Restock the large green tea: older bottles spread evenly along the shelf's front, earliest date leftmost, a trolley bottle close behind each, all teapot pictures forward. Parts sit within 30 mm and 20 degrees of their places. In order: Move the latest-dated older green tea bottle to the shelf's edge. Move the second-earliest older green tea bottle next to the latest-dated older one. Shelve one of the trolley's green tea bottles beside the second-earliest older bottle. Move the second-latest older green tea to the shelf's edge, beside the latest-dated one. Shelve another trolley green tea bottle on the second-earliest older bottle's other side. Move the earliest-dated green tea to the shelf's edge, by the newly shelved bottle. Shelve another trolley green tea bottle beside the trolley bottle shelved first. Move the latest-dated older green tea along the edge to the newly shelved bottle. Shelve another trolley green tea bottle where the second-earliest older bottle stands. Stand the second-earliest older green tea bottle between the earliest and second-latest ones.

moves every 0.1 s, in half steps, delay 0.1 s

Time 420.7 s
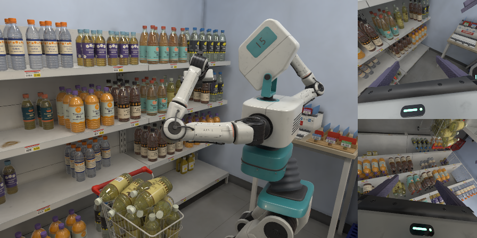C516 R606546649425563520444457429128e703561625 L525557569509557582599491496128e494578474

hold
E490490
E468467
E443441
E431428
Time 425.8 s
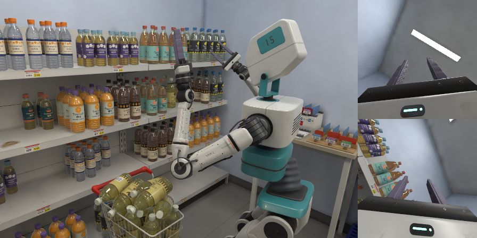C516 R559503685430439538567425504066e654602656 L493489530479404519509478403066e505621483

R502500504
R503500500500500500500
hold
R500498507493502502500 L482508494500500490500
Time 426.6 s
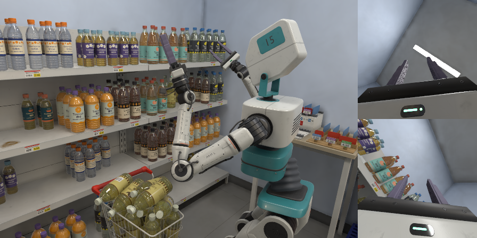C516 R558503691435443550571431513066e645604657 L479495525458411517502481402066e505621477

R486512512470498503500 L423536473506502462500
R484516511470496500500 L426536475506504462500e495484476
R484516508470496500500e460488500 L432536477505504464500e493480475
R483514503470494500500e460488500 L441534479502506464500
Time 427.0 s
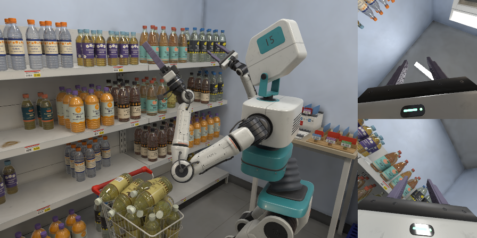C516 R556506694435454561572436529066e636603657 L463503520435425515495485401066e505619472

R481516499471492499500 L453534483500508463500
R482514491474490498500 L466532485497510463500
R480514480475488497500 L474532485495510464500
R479514472475484494500 L481530486493512465500
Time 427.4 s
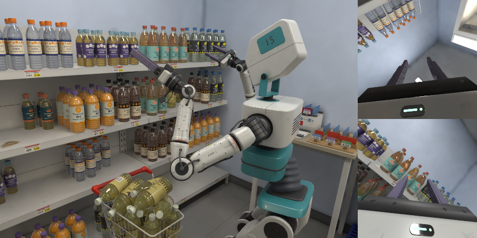C516 R551509693430469564568444547066e629600657 L453511516418446520484487402066e503613466

R477514463475480494500 L494524488491514468500
R477514461476480495500 L511518488487518470500
R479514462478482493500 L527516490483520475500
R481514461478480493500 L538520499481522479500
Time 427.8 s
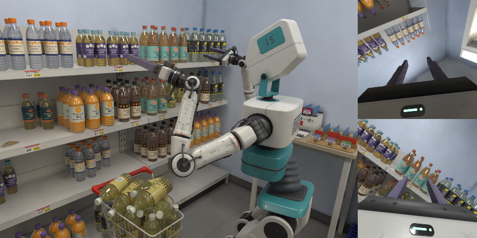C516 R546512685420483558558452566066e624595657 L453516513411469534470484406066e502605458

R487512458479480495500 L542528511480526480500
R491510456482480494500 L542536521480528483500
R492508450482478494500 L543544527481530486500
R495510446482476494500 L541552533482530487500
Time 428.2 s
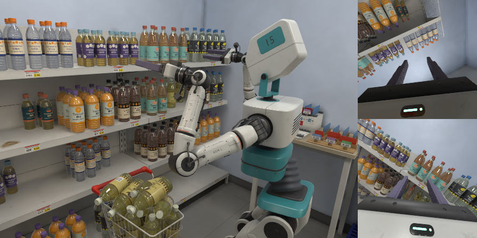C516 R544515675412495547544461581066e620590657 L463523516417487554450476417066e504599451

R498508446482476494500 L540558537485532486500
R499508447484476495500 L541564543486534485500
R500508446484476495500 L539568544489532484500
R503506445482476494500 L541568543489532484500
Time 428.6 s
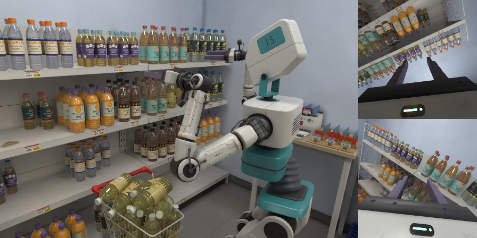C516 R543517663405504529527471592066e617587656 L472536524432502574428474435066e505604451

R507506443483476493500 L544566538491532486500
R515506439485476494500 L548566533495532484500
R523506435485474494500 L554566528497532480500
R527504433483472493500 L558564523500532480500
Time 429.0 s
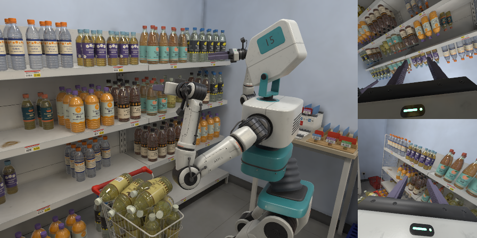C516 R546518649401511510508483598066e615585656 L482551532453513588412481456066e507614455

R529504434483472493500e532486511 L557564520503530480500e524560535
R527504440485476494500e544490515 L551560518503528480500e527556535
R526502447486478495500e518494503 L548552516500524483500
R519502454491480496500e499494502 L534538511500518487500
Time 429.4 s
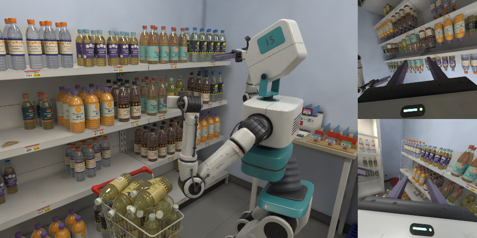C516 R552519635402516489488495599066e619582657 L495564536476517596403496477066e512627462

R513502470492486497500e503496502 L518520506500510493500
R507502483e507502500 L506506502500504497500
R505500494498498499500e508500503 L502502501
R501500498
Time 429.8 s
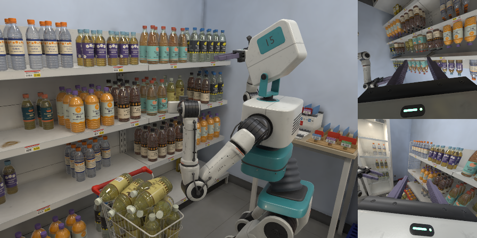C516 R555519629404517480480500598066e619581657 L498568537484517597401500483066e515631465

hold
hold
B500500498
B501500493
B503500486
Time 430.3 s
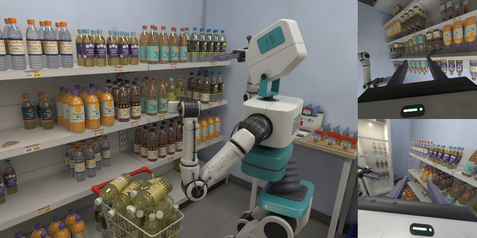C516 R555519629404518480480500598066e620581657 L498568538484518597401500483066e515631465

L500500500 B504500478
B505500470
R502500501 L502500501 B506500463
B508500456
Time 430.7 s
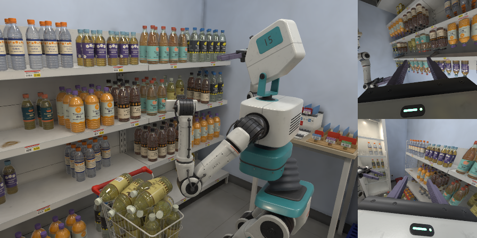C516 R560519634402518486486500599066e627581658 L498568546490517598401500490066e510631472

L499500502 B509499450
L499500502 B510499445
R502500501 B511499439
B511500434
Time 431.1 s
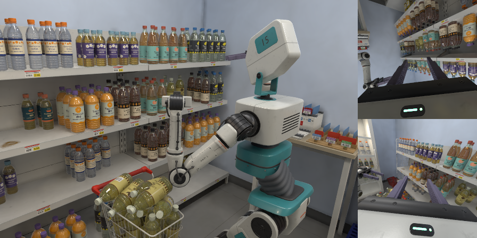C516 R575519644402518501502500600066e644581657 L499568567505518598400500505066e500631492

B512500430
B513499427
B514499424
L502500502 B514499422
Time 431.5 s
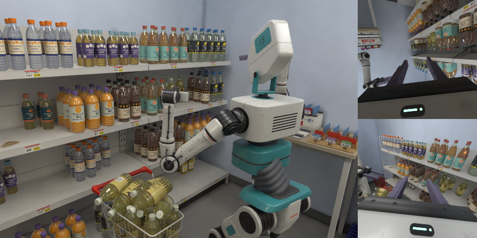C516 R597519654404518523523500597066e668581652 L506568594526517595404500526066e491631521

B514499420
R502500500 B514499419
R502500500 B514499419
B514499420
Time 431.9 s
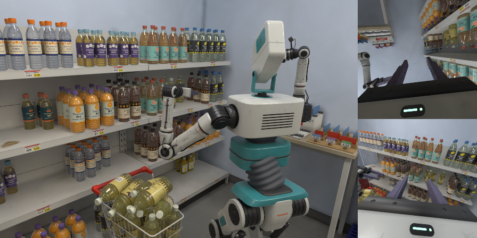C516 R624519659413518546546500589066e693581639 L522568624549518586413500549066e489631556

B514499421
B513499423
B513499426
B512499430
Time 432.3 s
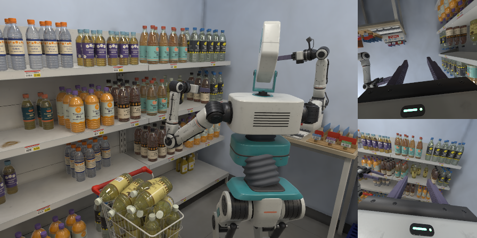C516 R652519657427518566567500575066e713581621 L544568648568518571428500569066e496631591

B512499434
B511499439
B510499444
B509500449
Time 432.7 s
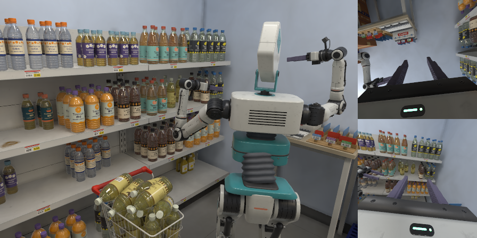C516 R675519650442518579581500559066e727581603 L567568664581518555444500583066e508631618

R498500501 L499500498 B507500455
L497500499 B506500463
B505500470
B504500477
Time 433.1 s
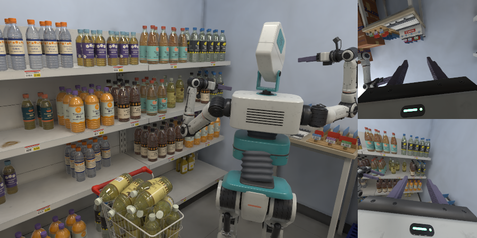C516 R689519643453518587588500547066e734581589 L584568672588518543456500590066e519631634

L497500500 B503500484
R498500501 B502500492
B502500500
B505500508
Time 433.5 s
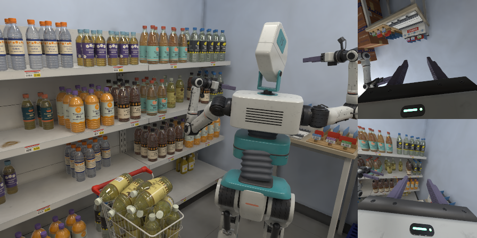C516 R694519640458518589591500543066e736581583 L591568674591518539461500592066e524631640

B511500517
B517500526
B523501534
R498500501 L498500501 B528501541
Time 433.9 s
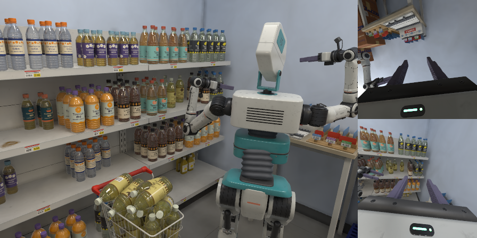C516 R691519648454518587588500547066e736581594 L587568677588518543456500590066e521631640

R497500502 B533501549
R499500503500498500500 L498500501 B537502556
R499500503 B540502561
B544503566
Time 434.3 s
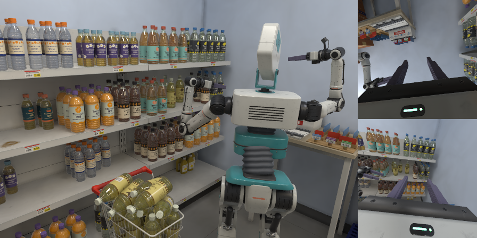C516 R681519674441518579580500560066e733581626 L573568686581518556443500582066e514631640

B547503571
L498502501 B549503575
R498500501 B551504578
B552504579
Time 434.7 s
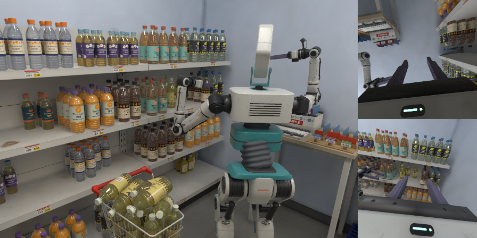C516 R659519707425518564565500576066e721581672 L551568695567518572427500568066e504631637

B553504579
B552504579
B551504578
B550504576
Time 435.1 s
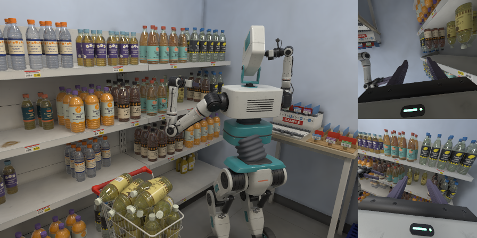C516 R626519738412518543544500590066e695581719 L525568700547518586412500548066e493631632

B548503572
B545503568
B541502563
B538502558
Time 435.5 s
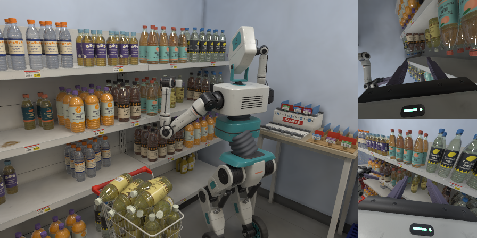C516 R590519758404518522523500597066e661581755 L500568698527518595404500527066e485631625

B534502551
B529501544
B523501536
L502498501 B518500528
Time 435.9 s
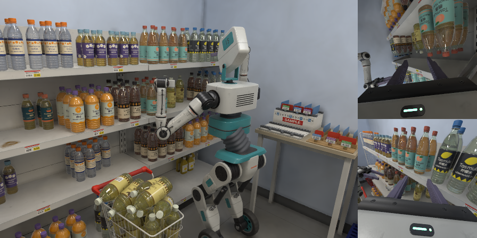C516 R562519767402518506507500600066e633581776 L483569694511518598401500511066e480631619

R503500499 B513500520
B508500511
R504498500 L502500501
hold
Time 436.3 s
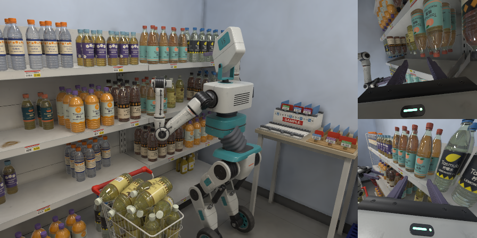C516 R551519769402518500500500600066e621581783 L476568691504518598400500504066e478631616

hold
R500502500500502500500
hold
R500500500
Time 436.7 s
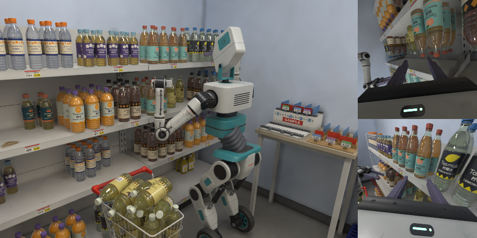C516 R551519769402518501501500600066e621581783 L476568691504518598400500505066e478631617

hold
hold
R494516499501504498500 L492514494497498503540
R487536501501508498500 L479532488494496508500
R478562501502514496500 L462556478489492515500
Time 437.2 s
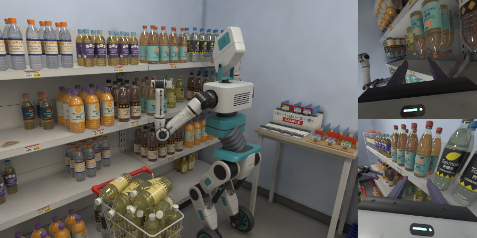C516 R550522769402518503503499600066e622582783 L475571690503519598400498503066e478632616

R470584499502520495500 L448578470485488519500
R463594499503520497500 L443588466483486523500e550534448
R461596498503516497500 L442590463480486524500e554530443
R459596499501510498500 L444590459479486523500e553528460
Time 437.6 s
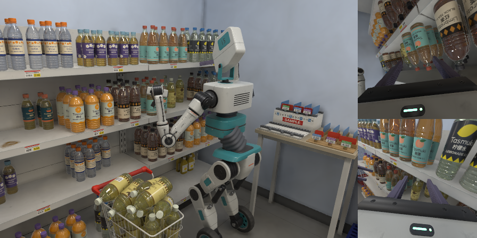C516 R543540769404520517517497599066e624594782 L464588684491530595402483496106e487639609

R455596497 L446590454479486523500e554528474
R452594498498500499500 L456590447475488522500
R451588498497498501500 L466588439471490520500
R444574503497500503500e490572463 L473586433470490517500e558504439
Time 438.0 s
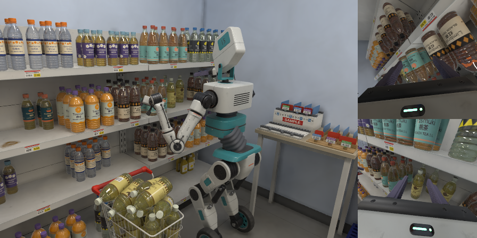C516 R533561769404521520520498598066e626612777 L453608673476543587407465492106e500645601

R433556512498504504500 L475586429468492517500e562500436
R418534522499514502500 L474586427468492518500
R407516531497524501500 L476584426468492517500
R403502535499528502500 L487578422467494514500
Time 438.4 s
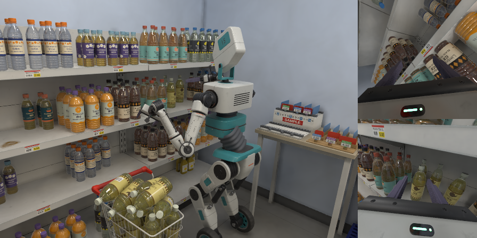C516 R517572773405519526527500596066e620623770 L447627657464558573413451496106e513646590

R408498533500528500500 L497570415466496511500
R429498527500524500500 L505562410464498508500
R452496520500518500500 L514556405463500505500
R475496511 L518554403461500504500
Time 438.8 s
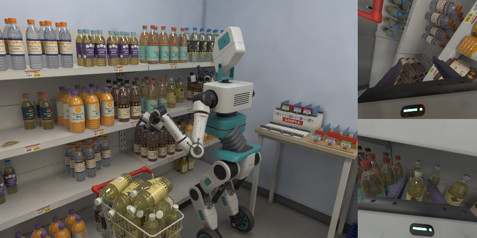C516 R499573779412519543544500590066e601620768 L447642637458572555417445508106e526646583

L517552403461500504500e552486473
L518550403463500503500
L519546403464500501500
L526532404463502499500
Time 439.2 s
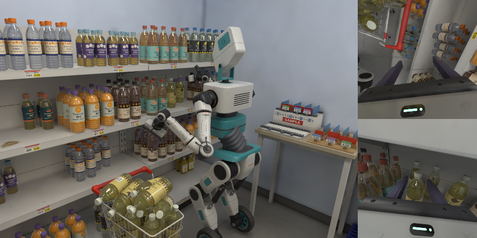C516 R497572780413519545546500589066e598619767 L451654615455583533419447524106e538642576

L534518406462506496500
L537506407464508493500
L541500409465508491500e528464471
L544498408465508491500
